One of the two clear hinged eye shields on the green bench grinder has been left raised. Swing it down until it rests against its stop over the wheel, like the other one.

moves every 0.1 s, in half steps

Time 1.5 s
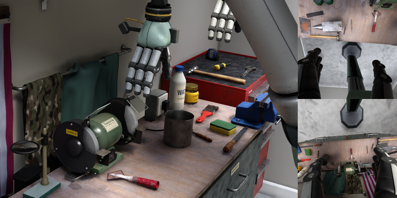C520 R561569586501600500452501412126t500425645i523574647m500574647r477574647e634504605 L510591531500600499548501587126t500576645i523426647m500426647r477426647e535512458

R502498498 L502498498
L492504512500500502500
L476510532500500506500
L459518553500500512500
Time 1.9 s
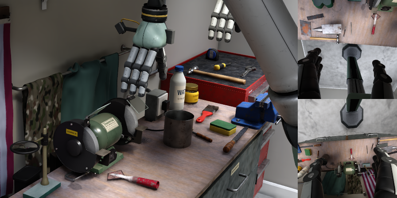C520 R561569585501600501452501412126t500425645i523574647m500574647r477574647e634504605 L506593535497600499548502587126t500576645i523426647m500426647r477426647e534512462

L445526571500502516500
R504500502 L439530579500502516500
L437532581500500516500
L437534579502500518500
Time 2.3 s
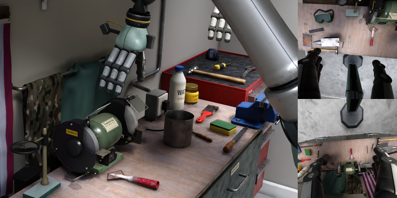C520 R561569586501600500452501412126t500425645i523574647m500574647r477574647e634504605 L492600553486599498549508587126t500576645i523426647m500426647r477426647e532516481

L437534577502502518500
L437536575502502518500e487548590
L439540575502502518500e487556590
L439546575502502518500e487566588
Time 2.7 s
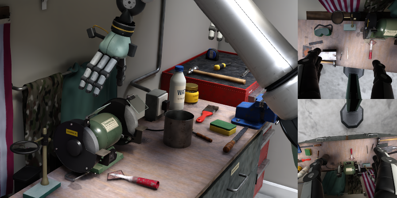C520 R561569586501600500452501412126t500425645i523574647m500574647r477574647e635504605 L477608570474597499549514586126t500576645i523426647m500426647r477426647e530525500

L439546573502500518500e491574588
L443548567500500516500e497580584
L451546559500502516500e501582578
L461540547502502514500e501574562
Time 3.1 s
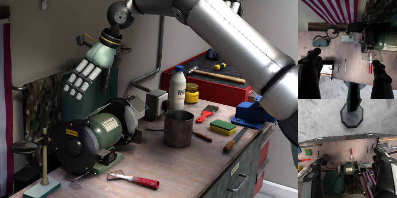C520 R561569586501600500452501412126t500425645i523574647m500574647r477574647e635504605 L466618583465594498548519586126t500576645i523426647m500426647r477426647e529541518

L471530534502500510500e505562546
L484518516502500508500e502542530
hold
L500498496
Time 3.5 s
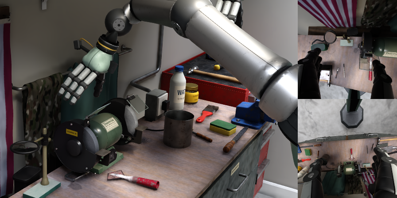C520 R561569586501600500452501412126t500425645i523574647m500574647r477574647e635504605 L462622588461592499547521586126t500576645i523426647m500426647r477426647e529549524

L500498496
hold
hold
L506506496
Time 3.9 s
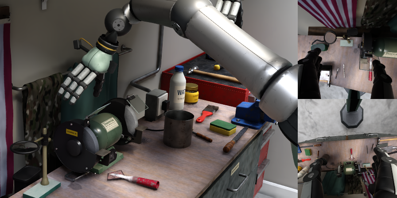C520 R561569586501600500452501412126t500425645i523574647m500574647r477574647e635504605 L462622588460592499547521586126t500576645i523426647m500426647r477426647e529550524

L510518492
L512524488
L514528486
L518530486
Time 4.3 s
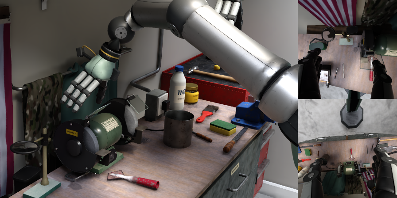C520 R561569586501600500452501412126t500425645i523574647m500574647r477574647e635504605 L464628587460592499547521586126t500576645i523426647m500426647r477426647e527549521

L518532486
L520532486
L520534486
L518536488
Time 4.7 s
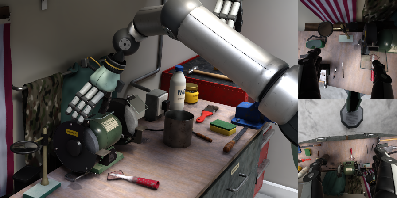C520 R561569586501600500452501412126t500425645i523574647m500574647r477574647e635504605 L468636585460592500547521586126t500576645i523426647m500426647r477426647e523549518

L514538490
L508538492
L502538496
L496534500
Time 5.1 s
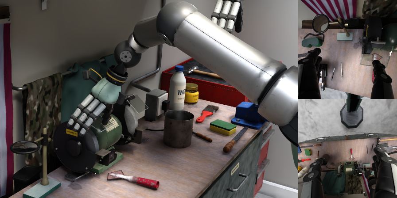C520 R561569586501600500452501412126t500425645i523574647m500574647r477574647e635504605 L469643584460592500547521586126t500576645i523426647m500426647r477426647e521553517

L494528502
L494522502e496530512
L494514500e494530510
L496510498e496524508
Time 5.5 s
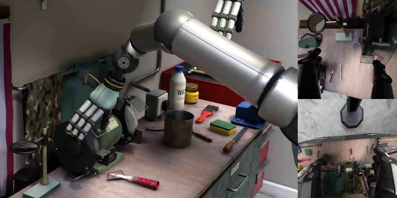C520 R561569586501600500452501412126t500425645i523574647m500574647r477574647e635504605 L468648585461592501547520586126t500577644i523426647m500426647r477426647e520557518

R498500498 L496508498498498500500
Lt500498501
hold
R500500500
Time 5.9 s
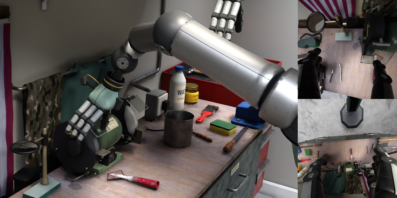C520 R561569586501600500452501412126t500425645i523574647m500574647r477574647e634504605 L468648585462592501548519586126t500577644i523426647m500426647r477426647e519558517

L508492492t500497501
L524468482
L539438467t500499500
L549416453t500501500
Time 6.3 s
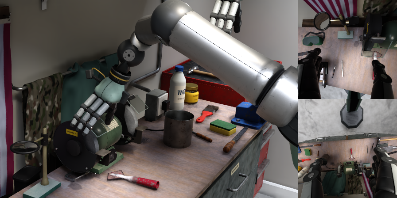C520 R560569587501600500452501412126t500425645i523574647m500574647r477574647e634504605 L472642582461592500547520586126t500574645i523426647m500426647r477426647e519552513

L549410439
L545410433e513418438
L537418435e517424440
L531430442e517440446
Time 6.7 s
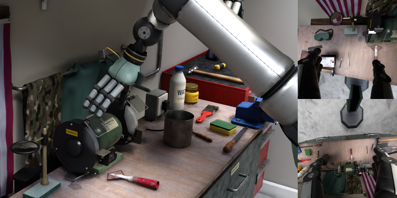C520 R561569586501600500452501412126t500425645i523574647m500574647r477574647e635504605 L482621567460592500547521586126t500576645i523426647m500426647r477426647e520535499

L521452460e515460462
L508478482e508482486
Le502498500
hold
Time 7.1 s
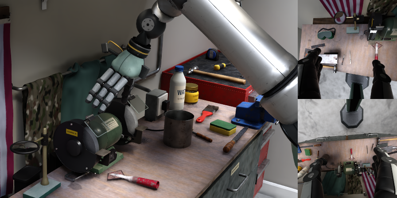C520 R561569586501600500452501412126t500425645i523574647m500574647r477574647e634504605 L484617564461592499547521586126t500576645i523426647m500426647r477426647e522530494

L502498498
hold
hold
L504496494
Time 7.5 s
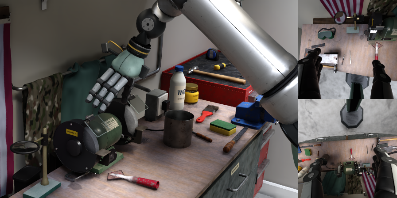C520 R561569586501600500452501412126t500425645i523574647m500574647r477574647e634504605 L484617564461592499546521586126t500576645i523426647m500426647r477426647e522530494

L504496494
hold
hold
hold
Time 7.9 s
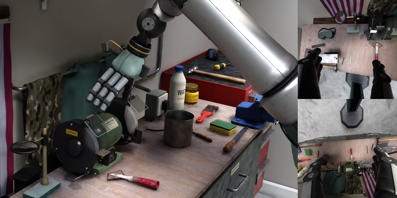C520 R561569586501600500452501412126t500425645i523574647m500574647r477574647e634504605 L484617563461592499546521586126t500576645i523426647m500426647r477426647e522529494

hold
hold
hold
hold
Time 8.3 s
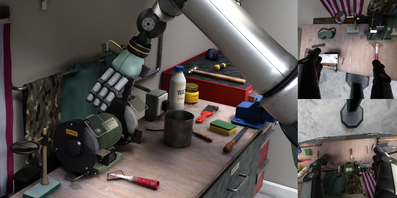C520 R561569586501600500452501412126t500425645i523574647m500574647r477574647e634504605 L484617563461592499546521586126t500576645i523426647m500426647r477426647e522529494

L502498498
done
